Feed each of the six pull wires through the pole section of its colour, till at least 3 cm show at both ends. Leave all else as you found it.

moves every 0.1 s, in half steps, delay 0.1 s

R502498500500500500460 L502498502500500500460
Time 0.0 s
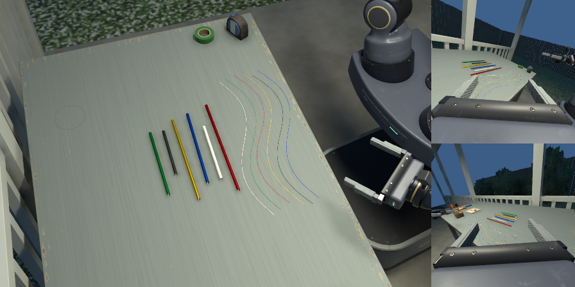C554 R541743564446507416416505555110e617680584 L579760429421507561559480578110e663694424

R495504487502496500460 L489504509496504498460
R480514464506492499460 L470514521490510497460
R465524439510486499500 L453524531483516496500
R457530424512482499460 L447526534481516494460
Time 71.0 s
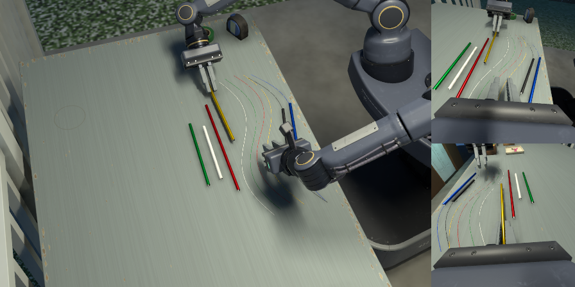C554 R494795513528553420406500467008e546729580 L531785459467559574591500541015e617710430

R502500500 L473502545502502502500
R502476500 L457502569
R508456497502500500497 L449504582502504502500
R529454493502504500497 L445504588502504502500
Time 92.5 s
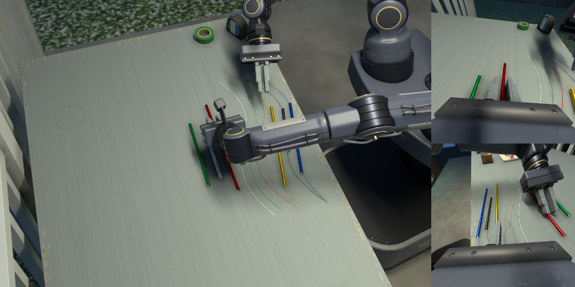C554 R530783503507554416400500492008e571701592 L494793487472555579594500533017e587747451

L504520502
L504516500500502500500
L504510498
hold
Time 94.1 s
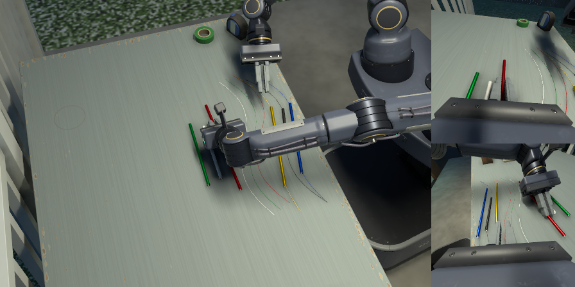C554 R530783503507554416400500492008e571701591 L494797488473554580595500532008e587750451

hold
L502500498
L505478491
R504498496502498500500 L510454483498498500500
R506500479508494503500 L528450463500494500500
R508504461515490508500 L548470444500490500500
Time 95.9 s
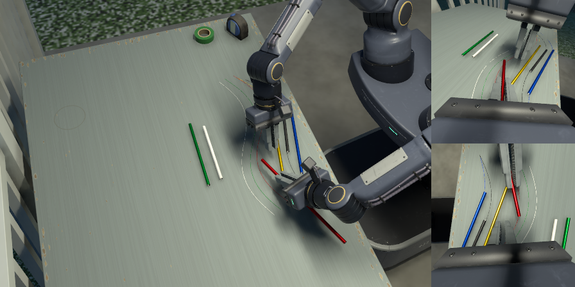C554 R533789457510595470414493449008e568703538 L539789435447554565578501563008e627711420

R504506425530480515500 L572500420500486498500
R504506425530480515500 L573500418500484498500
R503508431526484513500 L570504422500486500500
R503514439519488510500 L563512431500490500500
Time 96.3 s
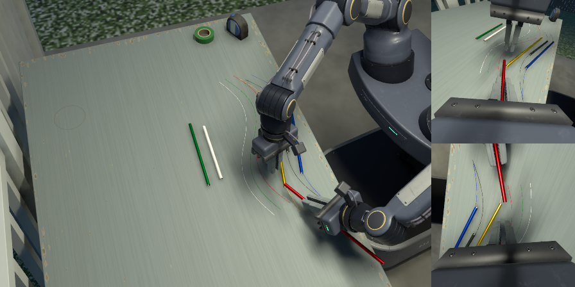C554 R534791441503600492423498436008e572716514 L553790418441554559571500571008e639708416

R503524451513492507500 L551520448500494500500
R502528464 L533524468
R500520480 L517516486
L506506495
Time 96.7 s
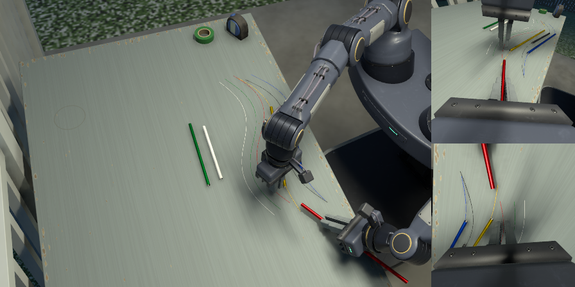C554 R534796432500600501426500433008e576735499 L562794408438554557568500573008e644709413

hold
hold
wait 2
L500498504
R501498506 L499498506
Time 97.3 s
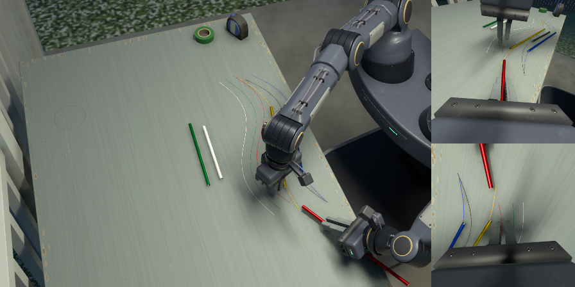C554 R534796431500600500426500433008e576738498 L563794407438554557568500573008e644710412

hold
hold
R502498504
hold
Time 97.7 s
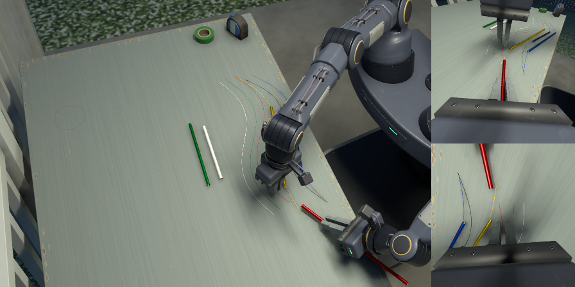C554 R534796431500600500426500433008e576737498 L562794408438554557568500573008e644710412

R502500504
R504506504500496500500
R506512503
R504514504
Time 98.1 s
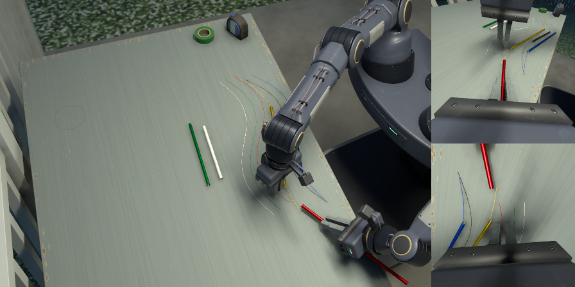C554 R534797431500600500427500432008e576737499 L562794408438554557568500573008e644710412

R502512502
hold
hold
R500502504500498500497 L500498502
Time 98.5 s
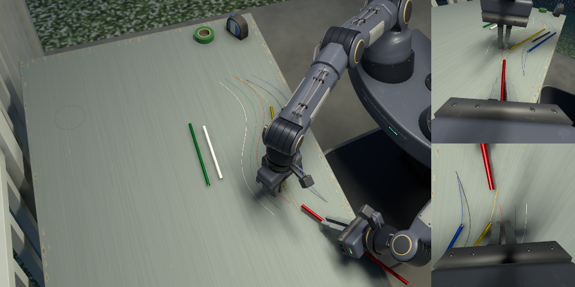C554 R535799431500600500427500431008e576737499 L562794408438554557568500573008e644710412

hold
hold
hold
hold
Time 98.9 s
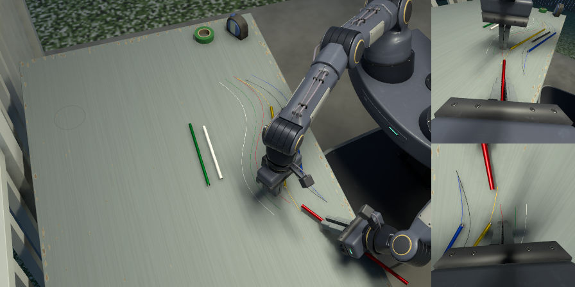C554 R535799431500600500428500431001e575737499 L562794408438554557568500573008e644710412

hold
R502498504 L498498504
R504492504500498500500 L495498509500498500500
R507484505500492500500 L494498515
R511478507498488500500 L494496517498496500500
R513480507498486500500 L494498517
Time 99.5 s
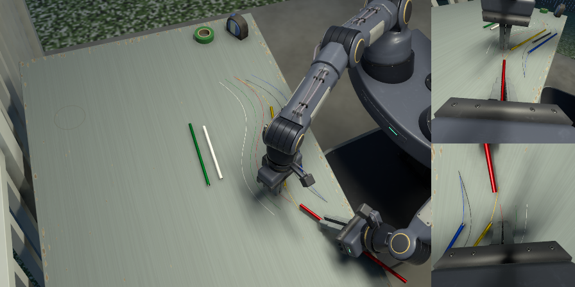C554 R535798432500600501429500429001e576736499 L561794409438554557567500574008e644710413

L495498511
hold
R500498502
hold
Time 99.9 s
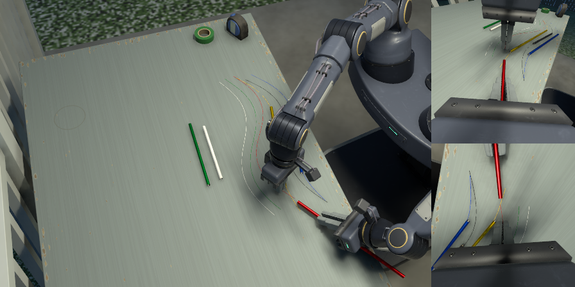C554 R537796432500600500434500425001e576732500 L560794411437555555566501575008e644709413

hold
L499498508
L495498513
L492498515
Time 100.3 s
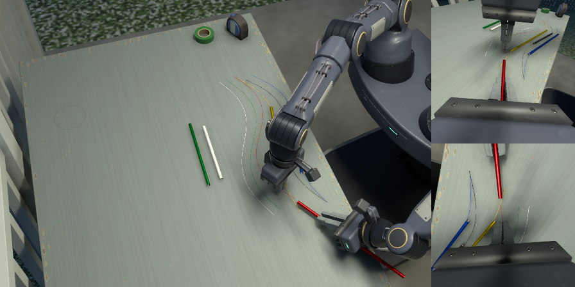C554 R537796432500600500434500425001e576732500 L560795411437555555566500575008e643709413

L489498513
L489498513
R502498504500500500507 L487498513
L482498516
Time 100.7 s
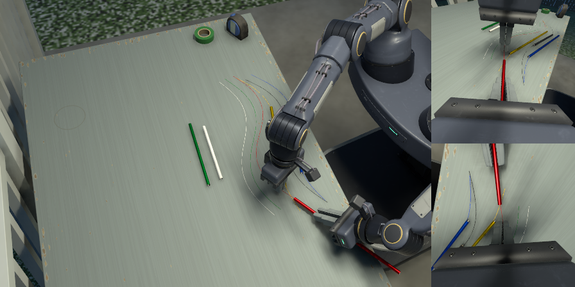C554 R537796432500600500434500425001e576732500 L558794414437555555566500575008e642709414

L476498521
L474498523500500500500
L476498521
L485498514
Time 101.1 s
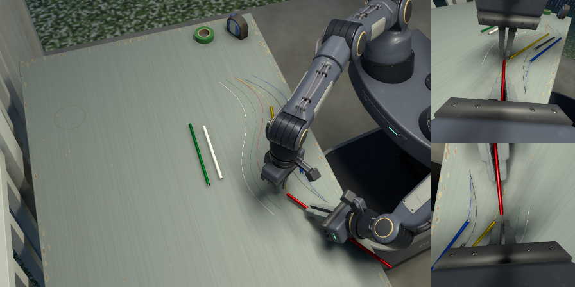C554 R537796432500600500434500425007e576732500 L554795417437555555566500575008e640709415

hold
hold
R500496504
R497490506
R491480511
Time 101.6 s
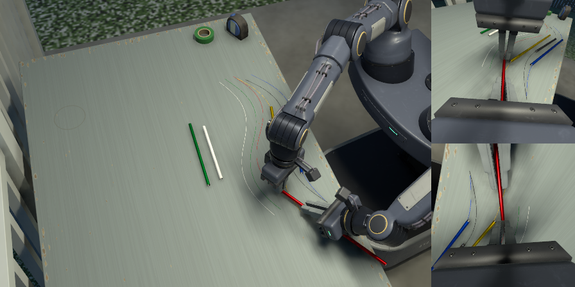C554 R537795432500600500434500425007e576732500 L552795419437555555566500575008e639709415

R487478526496504498500
R482480542489508495500 L500498504
R486486560481514492500 L493498509
R493494569477518488500e466416598 L488498515500502500500
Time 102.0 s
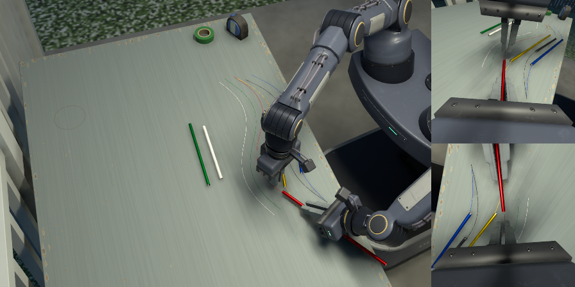C554 R534792436501600497432498427007e574725505 L552795419437555555566500575008e639709415

R498498575474522487500 L484498518
R498500577472524487497 L484498518500502500500
R499500579470524487500 L489498513500502500500
R499500579472522487500
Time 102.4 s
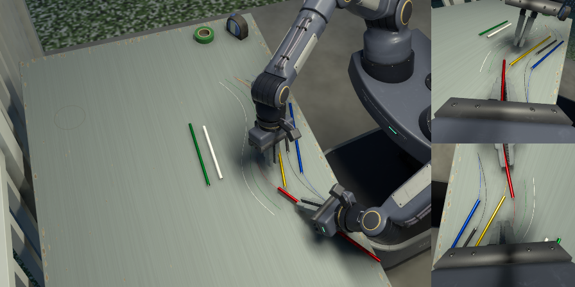C554 R533791451508597478421492439007e569709527 L548795422438555556567500574008e637710415

R498500577472522485500
R496498575472522485500
R494498577472524487500
R494498577472524487500
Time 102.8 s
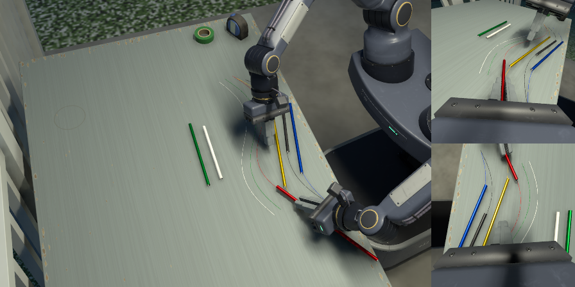C554 R532792466511590457412489455000e566701548 L548795422438554557568500574008e636710415

R495498579472524487500
R494496577470522487500
R494496577470522487500
R494498577472522485500
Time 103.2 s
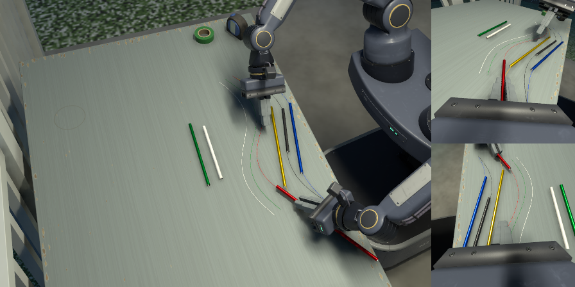C554 R530791482510578438404490473000e565700569 L548794422438554557568500574008e636710415

R494498577472522485500
R494496575472522487500e508524592
R494500571475520489500
R493504567479516490500
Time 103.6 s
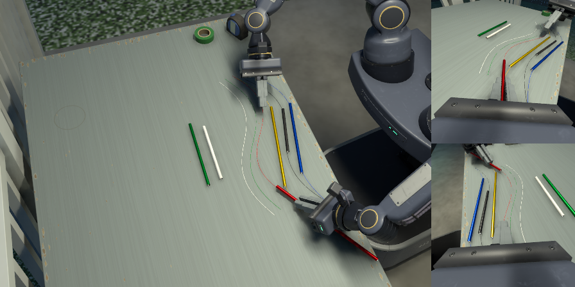C554 R529791498505563423401496490000e567703588 L548795422438555557568500574008e636710415

R496514555487510493500
R498522540
R501518524
hold
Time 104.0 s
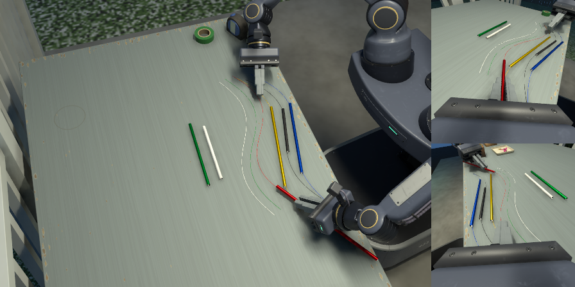C554 R528793509501555416400500499000e568707599 L548794422438555557568500574008e636710415

hold
hold
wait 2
R502498498 L504498500
hold
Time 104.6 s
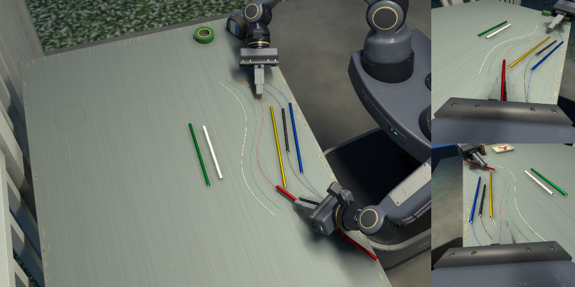C554 R528794511502555416400500498000e568708599 L548795422438555557568500574008e636710415

R502498498
L502500500
hold
R502500500
R500506498
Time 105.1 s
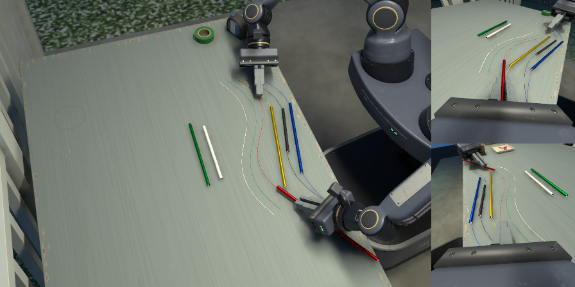C554 R528794510502555416400500498000e568708599 L548795422438555557568500574008e636710415

R499512494500498500500
R499514494
R502510498 L498498502
R502506502 L486496518496504496500
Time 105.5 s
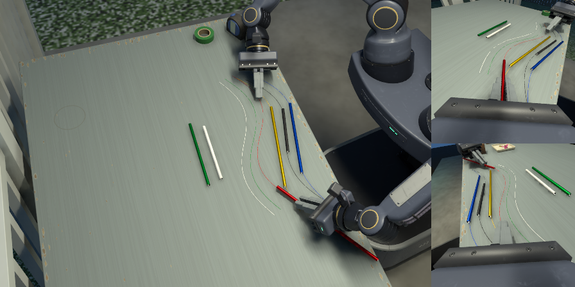C554 R527796509502555416400500497000e566710599 L548795422438555557568500574008e636710415

L468492536493510495500
R502502502500500500500 L454492553493520493500
L452494556493528495500
L455496547496534496500
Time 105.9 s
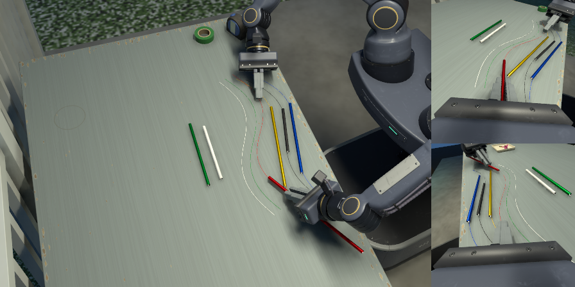C554 R528797509502554416400500497000e565710599 L542794428444558559573500569008e631710419

L464498536498538498500
L473500527500538500500
L475498525500536502500
L476498523500536502500
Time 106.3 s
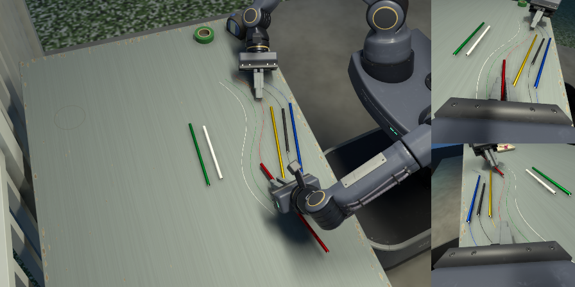C554 R528797509502554416400500497000e565710599 L533794437465561571590500544008e619718421

L476500523500536500500
L477500527502538500500
L479500530502538500500
L484502536504534502500
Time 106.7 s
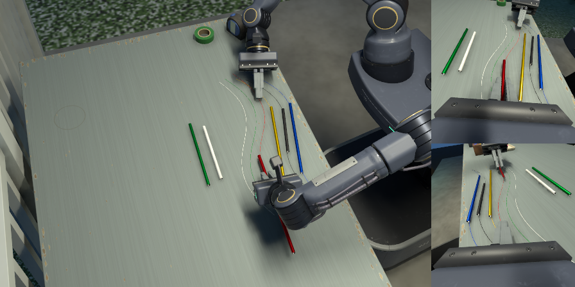C554 R528797509502554416400500497000e566710599 L528794442485560579598500519008e607730424

L487502550506532501500
L500504572508520501500
L512504591508508501500
L521500600506498501500
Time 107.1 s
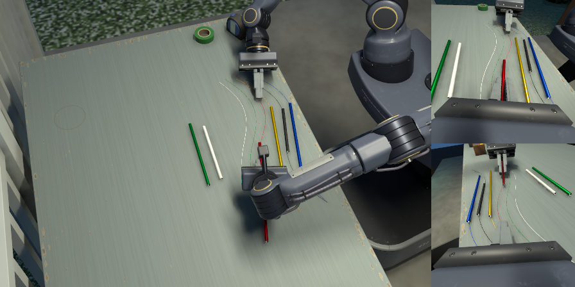C554 R528797509502554416400500497000e566710599 L526795454499556583600500501008e598741430

L523500604502494500500
L521498600500490500500
L516498593500488500500
L510498573500490500500
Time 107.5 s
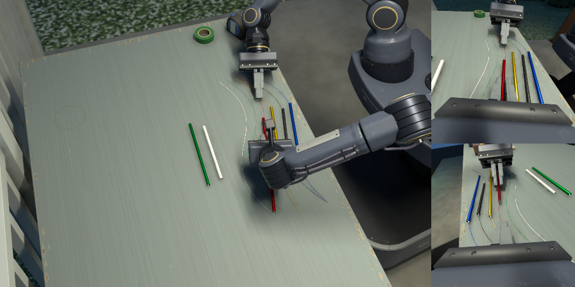C554 R528797509502554416400500497000e565710599 L531795476496555583600500505008e602727433

L504502556500492500500
L500506538
L499510528500496500504
L500508516
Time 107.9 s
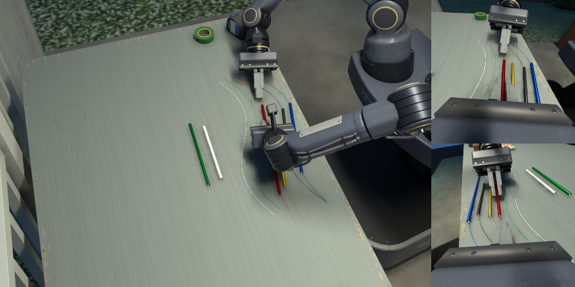C554 R528797509502554416400500497000e565710599 L531796486492555583599500510008e603722437

hold
hold
hold
hold
